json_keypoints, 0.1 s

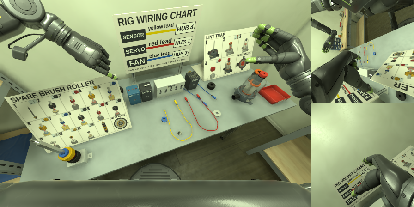R 410 -296 439, 46 89 0, 82 -42 39, 96, tips 15 -12 123, 21 106 124, 4 106 125, -13 107 122, -28 104 102. L 422 198 329, 40 -18 -90, 55 83 8, 72, tips 15 13 123, 15 -106 124, 6 -43 74, -10 -41 66, -21 -39 59. Base. Head 0 54. Camera 63 3 621, 58 0 -81, 0 -100 0
{"right": {"points": [354.6, -402.5, 439.0, 362.2, -271.4, 415.8, 457.1, -320.2, 461.4], "thumb": [15.0, -12.0, 123.1], "index": [21.1, 105.6, 124.2], "middle": [4.0, 106.2, 125.3], "ring": [-12.5, 106.7, 121.6], "little": [-28.1, 104.4, 102.2]}, "left": {"points": [373.3, 218.9, 437.1, 447.1, 235.9, 333.2, 396.2, 159.2, 325.6], "thumb": [15.1, 12.7, 122.8], "index": [15.0, -105.9, 123.6], "middle": [6.4, -43.5, 74.2], "ring": [-9.9, -40.6, 66.0], "little": [-21.2, -39.0, 59.2]}, "base": [0.0, 0.0, 0.000], "head": [0.001, 0.949]}

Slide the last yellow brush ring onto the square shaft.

{"right": {"points": [355.1, -402.7, 438.7, 362.6, -271.6, 415.7, 457.5, -320.4, 461.3]}, "left": {"points": [373.5, 218.6, 437.1, 447.3, 235.7, 333.2, 396.4, 159.0, 325.5], "index": [14.7, -105.7, 123.6], "middle": [6.4, -43.5, 73.5], "ring": [-9.9, -40.6, 66.2], "little": [-21.0, -39.5, 58.3]}, "base": [11.4, 45.9, -0.089], "head": [-0.002, 0.947]}
